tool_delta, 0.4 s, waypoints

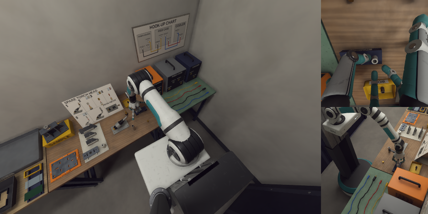R -248 943 599, 0 100 0, -91 0 41, 38, tips 0 -27 146, 112 -36 130, 16 22 146, -16 22 147, -112 -36 130. Base. Camera 1006, 0 83 56, 100 0 0

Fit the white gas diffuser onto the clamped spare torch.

R500502501t500500500i502499498m500500500r500500500l499500498 B500500500
